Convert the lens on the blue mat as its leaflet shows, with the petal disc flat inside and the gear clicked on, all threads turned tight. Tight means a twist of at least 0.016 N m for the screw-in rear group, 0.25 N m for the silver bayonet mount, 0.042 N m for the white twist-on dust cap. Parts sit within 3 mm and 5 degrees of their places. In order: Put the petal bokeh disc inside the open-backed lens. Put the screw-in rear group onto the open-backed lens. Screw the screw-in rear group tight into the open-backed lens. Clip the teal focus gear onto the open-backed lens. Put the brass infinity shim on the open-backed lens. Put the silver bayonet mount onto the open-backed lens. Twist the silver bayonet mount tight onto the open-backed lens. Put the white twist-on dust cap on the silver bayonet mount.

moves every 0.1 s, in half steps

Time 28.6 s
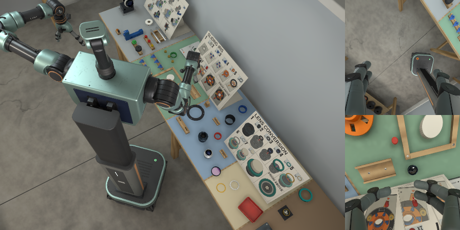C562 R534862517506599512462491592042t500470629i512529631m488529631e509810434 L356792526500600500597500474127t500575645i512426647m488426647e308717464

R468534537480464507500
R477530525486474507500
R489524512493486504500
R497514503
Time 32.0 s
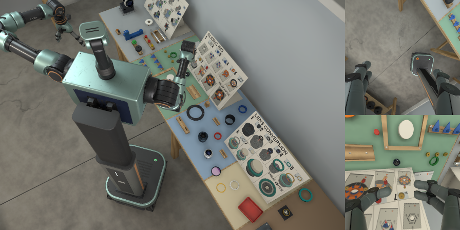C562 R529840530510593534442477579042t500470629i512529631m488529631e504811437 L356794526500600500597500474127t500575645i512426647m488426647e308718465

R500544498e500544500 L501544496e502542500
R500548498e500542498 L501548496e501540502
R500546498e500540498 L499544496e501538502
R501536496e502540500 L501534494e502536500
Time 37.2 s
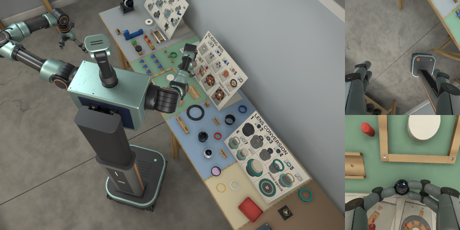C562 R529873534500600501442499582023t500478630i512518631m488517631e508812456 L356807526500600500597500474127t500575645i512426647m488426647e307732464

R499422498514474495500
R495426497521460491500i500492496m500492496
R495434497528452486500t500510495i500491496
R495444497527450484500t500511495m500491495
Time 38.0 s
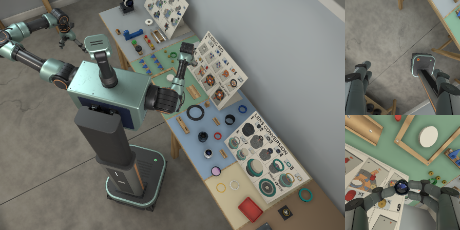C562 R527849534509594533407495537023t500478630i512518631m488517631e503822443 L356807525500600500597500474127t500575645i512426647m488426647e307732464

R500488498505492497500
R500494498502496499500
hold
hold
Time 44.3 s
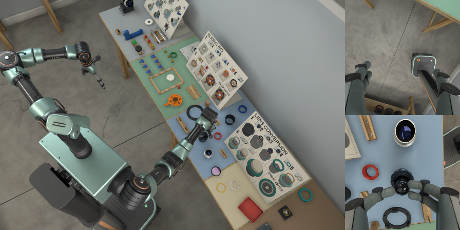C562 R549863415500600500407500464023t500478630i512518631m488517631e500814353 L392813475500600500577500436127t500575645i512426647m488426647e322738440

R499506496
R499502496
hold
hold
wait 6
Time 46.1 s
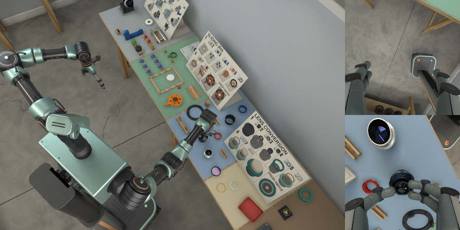C562 R549867415501600500401501516023t500478629i512518632m488518632e499815352 L392813474500600500577500436127t500575645i512426647m488426647e322738440

R500504498500610502500t500510496
R500504500500614502500
R500504500500610500500
R500504500500612500500
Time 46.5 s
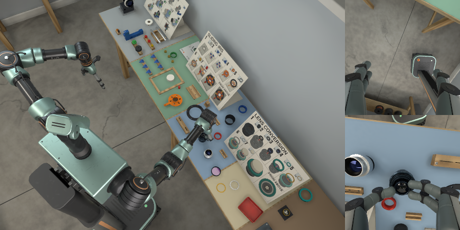C562 R549867415501600500446501584023t500478629i512518632m488518631e500814352 L392813474500600500577500436127t500575645i512426647m488426647e322738440

R502504500500614502500
R502504500500612502500
R502504500502612500500
R502504500502612500500
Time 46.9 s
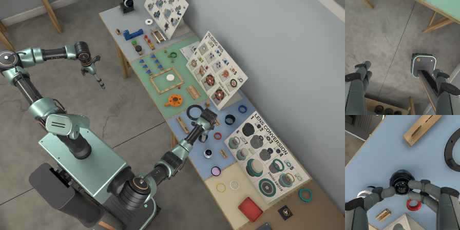C562 R549867415501600500527500596023t500478629i512518632m488518632e500814353 L391813474500600500577500436127t500575645i512426647m488426647e322737440

R502504498502610502500
R502504498500614502500
R504504497500614500500
R504504497500610500500i500490495m500490494
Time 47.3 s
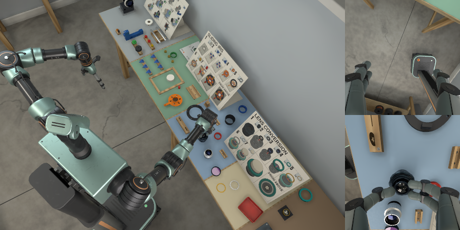C562 R549867415500600500590500543023t500478629i512518632m488518631e500814353 L391813474500600500577500436127t500575645i512426647m488426647e322737440

R502504498502614500500
R502504498502612500500
R502504498500614500500
R501504496500614500500
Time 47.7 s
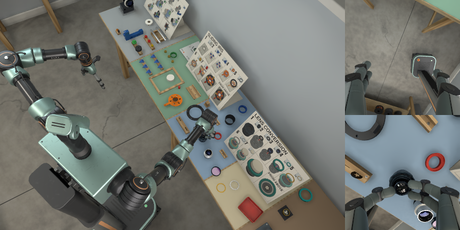C562 R549867414500600500592500461023t500478629i512518632m488518631e500814352 L391813474500600500577500436127t500575645i512426647m488426647e322737440

R501502496500612498500
R501502496500610500500
R501502496500610500500
R499502496498610500500
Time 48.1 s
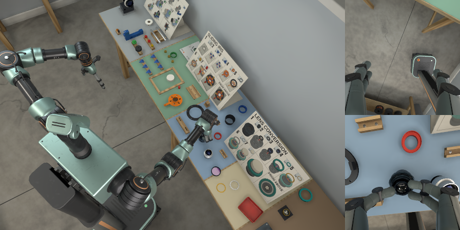C562 R549867414500600501532501405023t500478629i512518632m488518631e500815352 L392813475500600500577500436127t500575645i512426647m488426647e322737440

R499502496498600500500
R499500496500580500500
R499500496500546500500
R499500496500516500500
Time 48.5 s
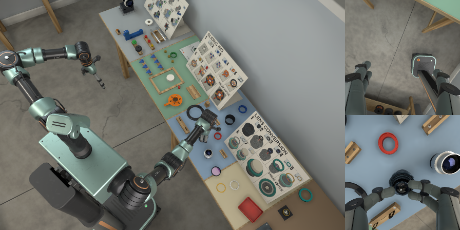C562 R549867414500600501485501401023t500478629i512518632m488518631e500815352 L392813475500600500577500436127t500575645i512426647m488426647e322738440

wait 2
Rt500507498i500492496m500492496
Rt500502499i500497499m500497499
Rt500499500i500501500m500501500
Rt500498500i500502500m500503500
Rt500496500i500504500m500504500
Rt500495501i500505500m500505500
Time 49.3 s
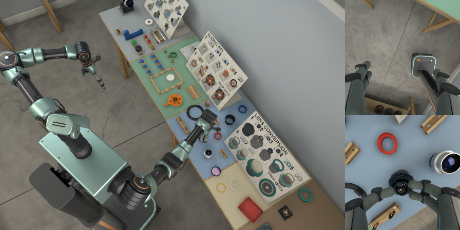C562 R549868414500600500485501401027t500476629i512520632m488520631e500815352 L392813475500600500577500436127t500575645i512426647m488426647e322738440

Ri500505499m500505499
R502498498500500500500t500500501
Rt500501500
Rt500502500
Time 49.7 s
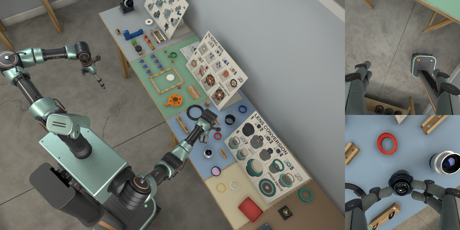C562 R549868414500600500485500401034t500473630i512525631m488524630e500815352 L392813475500600500577500436127t500575645i512426647m488426647e322738440

R499498496500494500500
R500496498500468500500
R500496498500436500500
R502496498500410500500
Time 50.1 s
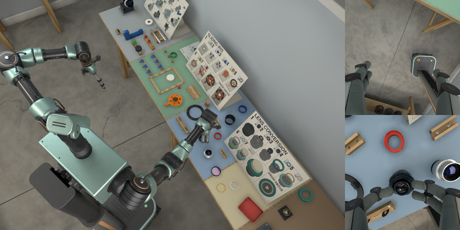C562 R549867414500600500510500400033t500474630i512525631m488525630e500815352 L392813475500600500577500436127t500575645i512426647m488426647e322738440

R502498498500396500500
R502498498500392500500
R500498498500388500500
R500498498502390500500
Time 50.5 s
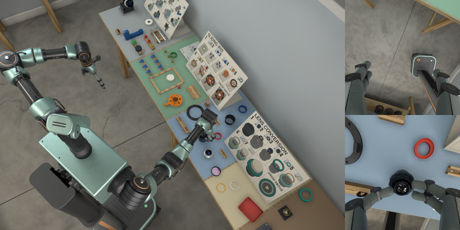C562 R550867414500600500579499439033t500475630i512525631m488525630e500814352 L392813475500600500577500436127t500575645i512426647m488426647e322738440

R500500498502390500500
R502500498500390500500
R500498498500390500500
R500498498500388500500
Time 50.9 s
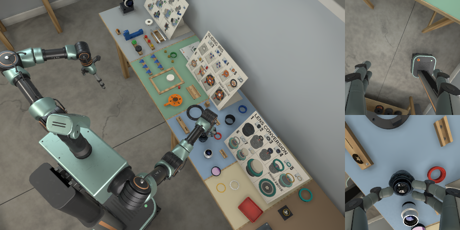C562 R550867415500600500598499518033t500475630i512525631m488525630e500814352 L392813475500600500577500436127t500575645i512426647m488426647e322738440

R500498498500390500500
R500498498500388500500
R500498498500388500500
R500498498500388500500
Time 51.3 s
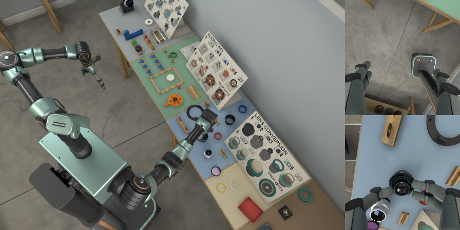C562 R550867415500600500552500585033t500475630i512525631m488525630e500814352 L392813475500600500577500436127t500575645i512426647m488426647e322738440

R500498498500388500500
R497500496500390500500
R497500496500388500500
R499498496500386500500
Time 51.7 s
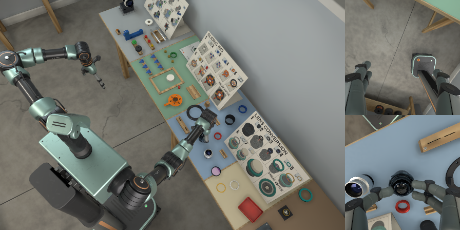C562 R549868415500600500470500596033t500475630i512525631m488525630e500814352 L392813475500600500577500436127t500575645i512426647m488426647e322738440

R499498496500388500500
R499498496500388500500
R499498496500388500500
R499498496500390500500
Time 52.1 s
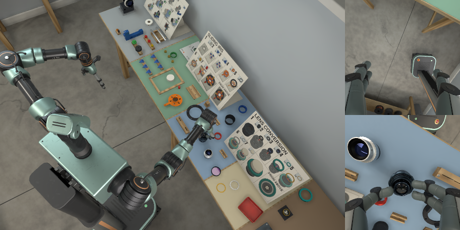C562 R549867415500600500409500542033t500475630i512525631m488525630e500814352 L392813475500600500577500436127t500575645i512426647m488426647e322738440

R499500496500390500500
R501498496500404500500
R501498496500420500500
R499498496500454500500
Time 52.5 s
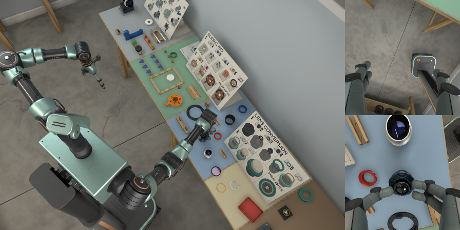C562 R549868414500600500405500470033t500475630i512525631m488525630e500814352 L392813475500600500577500436127t500575645i512426647m488426647e322738440

R499498496500486500500
hold
hold
Rt500505500i500495500m500495500
hold
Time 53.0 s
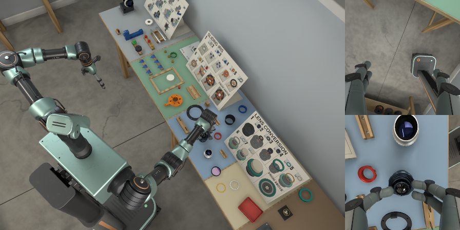C562 R549868414500600500407500464031t500475630i512524631m488524630e499815352 L392813475500600500577500436127t500575645i512426647m488426647e322738440

Rt500499500i500495500m500495500
R500500498i500495500m500495500
Ri500495499m500495500
Ri500495500m500495500
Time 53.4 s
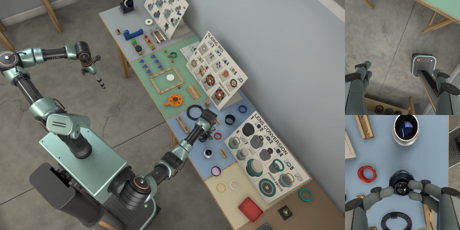C562 R549868414500600500407500464026t500475630i512518631m488518631e500814352 L392813475500600500577500436127t500575645i512426647m488426647e322738440

Rt500503499i500499499m500499499
Rt500507497i500497498m500498498
Rt500511495i500494496m500495496
Ri500493496m500493497
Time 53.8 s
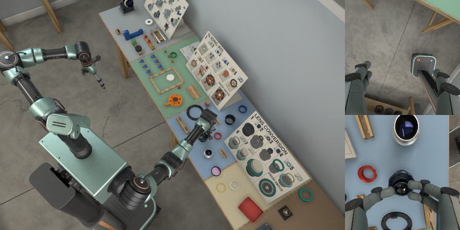C562 R549868415500600500407500464023t500477629i512518631m488517630e500814352 L392813475500600500577500436127t500575645i512426647m488426647e322738440

Rt500510496i500490496m500491496
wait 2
R499500496
R499502496502516500500
R500502498500548500500
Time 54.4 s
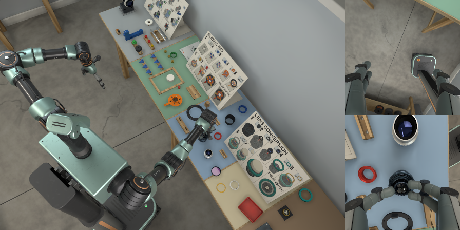C562 R549868415501600500405501469023t500477629i512517631m488517631e499815352 L392813475500600500577500436127t500575645i512426647m488426647e322738440

R500502498500578500500
R500502498500600500500
R502502498500610502500
R502502498500610502500
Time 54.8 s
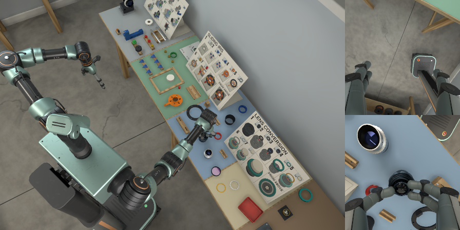C562 R549868415500600500407500536023t500477629i512517631m488517631e500814352 L392813475500600500577500436127t500575645i512426647m488426647e322738440

R501502496500614500500
R499502496500612500500
R499502496500612500500
R499502496500612500500
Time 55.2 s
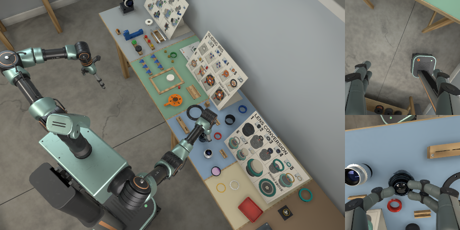C562 R550868415501600500465500594023t500477629i512517631m488517631e500814352 L392813475500600500577500436127t500575645i512426647m488426647e322738440

R499502496500612500500
R499502496500610502500
R499502496500612502500
R499502496500614500500
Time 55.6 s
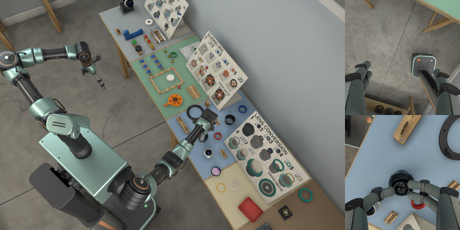C562 R550868415500600500537500593023t500477629i512517631m488517631e500814353 L392813475500600500577500436127t500575645i512426647m488426647e322738440

R499502494500614500500
R499502494500612500500
R499502496500610500500
R497502496500612500500
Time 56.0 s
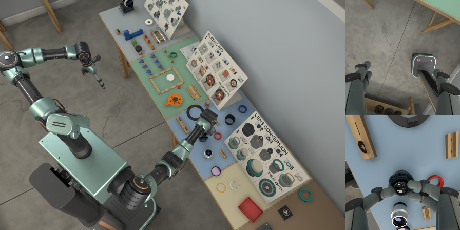C562 R550868415501600500594500534023t500477629i512517631m488517631e500814352 L392813475500600500577500436127t500575645i512426647m488426647e322738440

R497502496500614500500
R497502496500612500500
R497502496500612500500
R497502496500614500500
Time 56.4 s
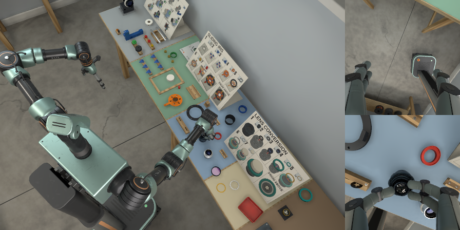C562 R550868414501600500588499452023t500477629i512517631m488517631e500814352 L392813474500600500577500436127t500575645i512426647m488426647e322738440

R497502496502612500500
R497502496502612500500
R498500498500602502500
R498500498500592502500
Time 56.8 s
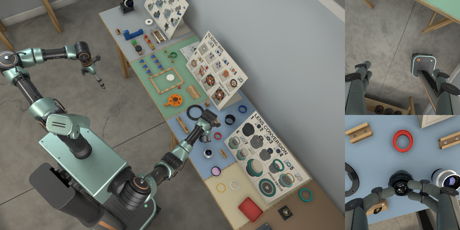C562 R550868414501600500515500401023t500477629i512517631m488517631e500815352 L392813475500600500577500436127t500575645i512426647m488426647e322738440

R500500498500566500500
R500500498500532500500t500510496i500490494
hold
hold
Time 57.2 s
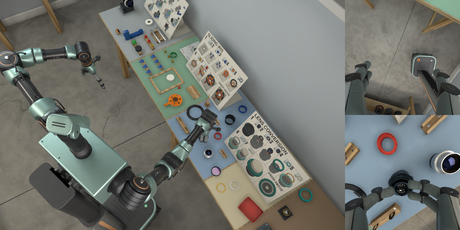C562 R549868414500600500484500401023t500477629i512517631m488517631e500814352 L392813475500600500577500436127t500575645i512426647m488426647e322738440

Rt500508498i500492496m500493497
Rt500503499i500497499m500498499
Rt500499500i500501500m500501500
Rt500497500i500502500m500502500
Rt500496500i500504500m500504500
Rt500495500i500505500m500505500
Rt500498500i500506500m500506500
